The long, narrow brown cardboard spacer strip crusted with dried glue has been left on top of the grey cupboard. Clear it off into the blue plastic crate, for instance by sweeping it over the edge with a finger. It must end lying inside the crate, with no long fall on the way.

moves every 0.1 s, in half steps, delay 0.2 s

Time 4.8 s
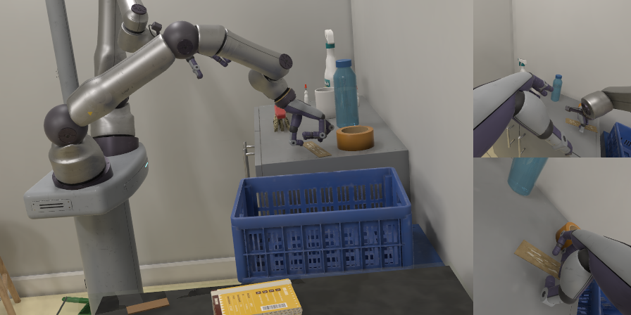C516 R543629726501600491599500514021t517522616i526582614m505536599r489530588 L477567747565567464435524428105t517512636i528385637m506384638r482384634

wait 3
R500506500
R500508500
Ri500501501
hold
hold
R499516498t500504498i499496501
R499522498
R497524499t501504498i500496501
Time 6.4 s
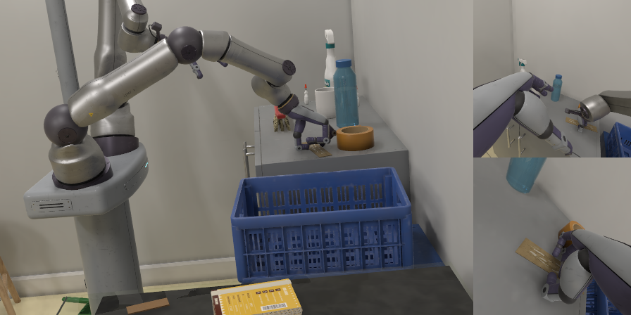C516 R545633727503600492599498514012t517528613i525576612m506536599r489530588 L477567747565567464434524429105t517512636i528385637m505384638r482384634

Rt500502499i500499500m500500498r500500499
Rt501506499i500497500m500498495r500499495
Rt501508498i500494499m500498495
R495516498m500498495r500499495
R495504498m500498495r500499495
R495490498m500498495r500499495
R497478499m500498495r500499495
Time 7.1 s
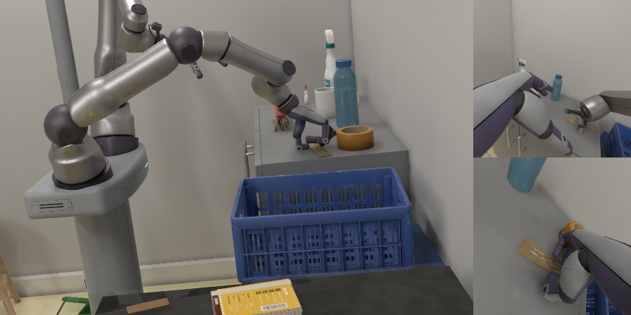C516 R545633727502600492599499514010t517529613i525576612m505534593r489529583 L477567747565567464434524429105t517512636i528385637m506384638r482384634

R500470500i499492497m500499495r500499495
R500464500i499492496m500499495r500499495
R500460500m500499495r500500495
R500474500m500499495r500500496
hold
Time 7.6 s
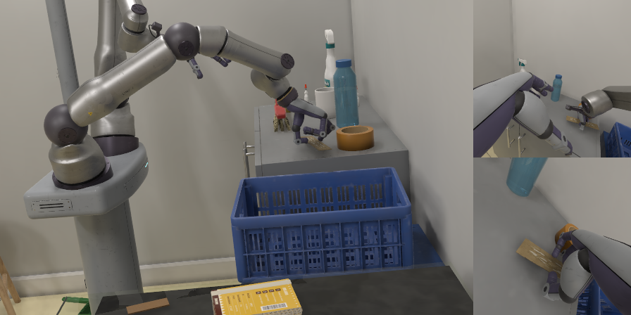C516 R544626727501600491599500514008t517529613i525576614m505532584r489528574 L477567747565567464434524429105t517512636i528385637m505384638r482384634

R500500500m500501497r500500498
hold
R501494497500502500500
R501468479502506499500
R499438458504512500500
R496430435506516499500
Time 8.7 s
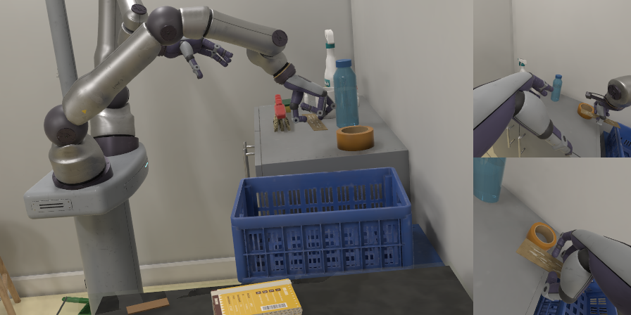C516 R543608708501600497600499500008t517529613i525576614m505532579r489528570 L477567747565567464434524429105t517512636i528385637m505384638r482384634

R494504394506518499500
R495508393506518499500
R494518391507516501500
R494526395506516499500i499491495m500500499
R493540401506518499500
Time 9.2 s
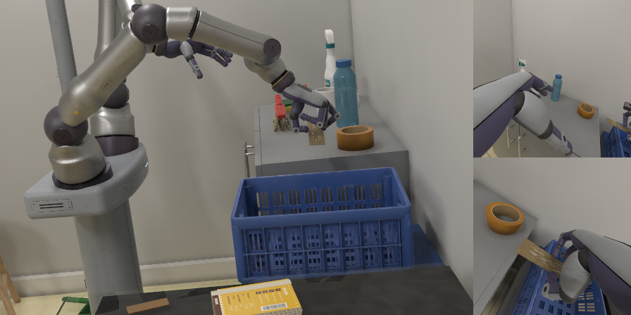C516 R542609675502600504598499482008t517529613i525576614m505532579r489528570 L477567747565567463434524429105t517512636i528385637m506384638r482384634

R494552407506518499500
R495566415506516499500
R496578426506516499500
R496588439504512498500
R497596454502506499500
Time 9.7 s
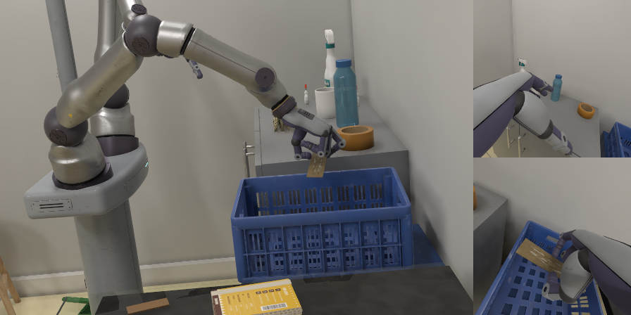C516 R540621651503600509595500468008t516529613i525576614m506532578r489528570 L477567747565567464434524429105t517512636i528385637m506384638r482384634

R497602468
R497604477
R500602487
R501598493
R501586497t502507499i499491495
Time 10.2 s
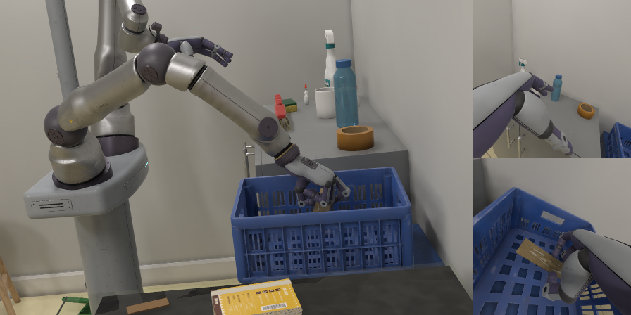C516 R539648639504599512593500463008t516529613i525576614m505532578r489528570 L477567747565567464434524429105t517512636i528385637m506384638r482384634

R499568498
R500538500
hold
hold
hold
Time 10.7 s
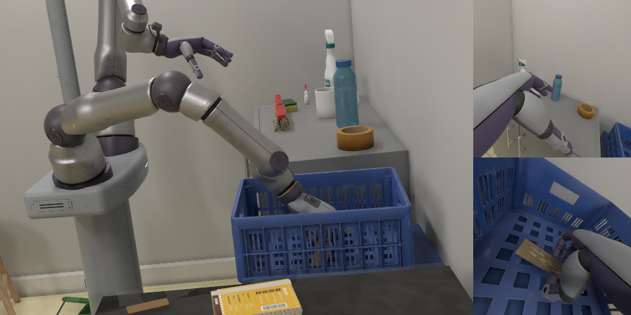C516 R539669638504599512593500463009t517528614i525575613m506532578r489528570 L477567747565567464434524429105t517512636i528385637m506384638r482384634

hold
Rt502506498i500494497
R500498500t501502499i500498499
Rt500499500i500501500
R500496500i500502500
R500496500t499498501i500503500
R500490500t500494503i501506501m500501508r500500507
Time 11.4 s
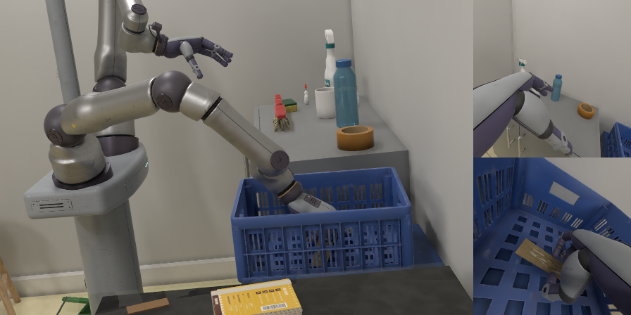C516 R539668638504599511593500463009t517528614i525575613m505532578r489528570 L477567747565567464434524429105t517512636i528385637m505384638r482384634

R500466500t500488508i501511512m500501513r500501510
R501438502t500485515i501515524m500502513r500502512
R500412500t500486518i501513521m500503510r500502510
R500400500499500498500t499493513m500503507r500502507
R498394501497500490500t501498506m500502505r500501504
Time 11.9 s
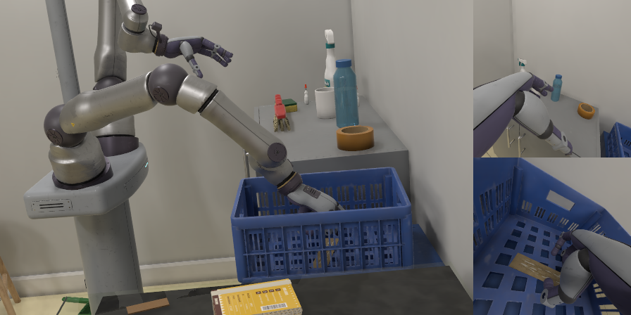C516 R539658639504599511593500463033t517513627i526591633m505533592r489529582 L477567747565567464434524429105t517512636i528385637m505384638r482384634

R496396502495498482500t501499502r500501502
R494406501495500478500
R488416504494500479500t500498500r500500501
R484424504495500480500t499499500
R479436504495502485500
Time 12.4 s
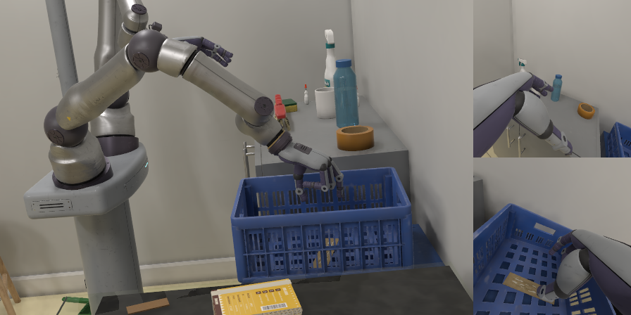C516 R539633638516598508592488463041t517508637i527595638m506536598r489531587 L477567747565567464434524429105t517512636i528385637m506384638r482384634

R476446505495502485500
R477448507495500485500
R467440510495500480500
R449432514493500477500
R442432518493500477500
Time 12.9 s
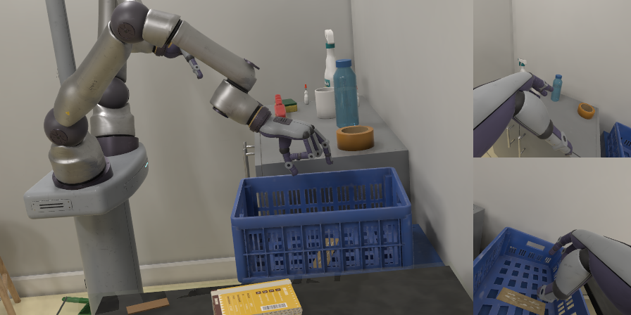C516 R534615640532595504589471464042t516507637i527595638m506536598r489530588 L477567747565567464434524428105t517512636i528385637m506384638r482384634

R440442519494500479500
R457462513496500484500
R482486505
R498500501
hold
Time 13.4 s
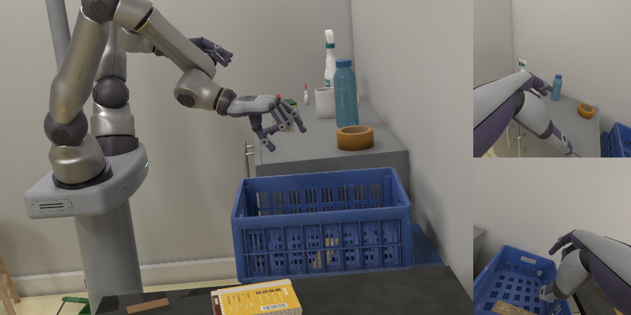C516 R520599644550587499581452466042t516507637i527595638m506536598r489530588 L477567747565567464434524429105t517512636i528385637m505384638r482384634

hold
hold
R500500500
hold
hold
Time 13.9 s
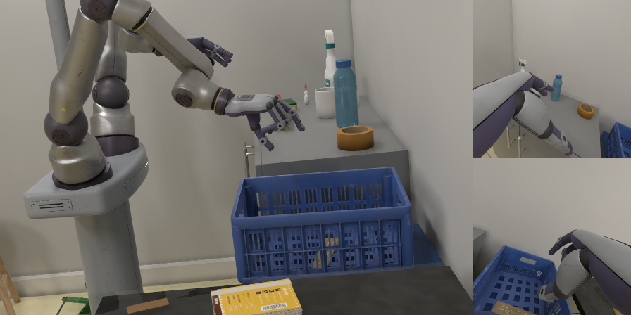C516 R520599644550586499581452466042t516507637i527595638m506536598r489530588 L477567747565567464434524429105t517512636i528385637m505384638r482384634

hold
hold
hold
hold
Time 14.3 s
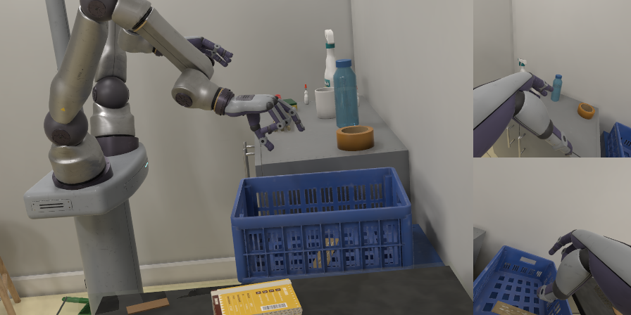C516 R520599644550586499581452466042t516507637i527595638m505536598r489530588 L477567747565567464434524429105t517512636i528385637m506384638r482384634

hold
hold
hold
hold
hold
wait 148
done
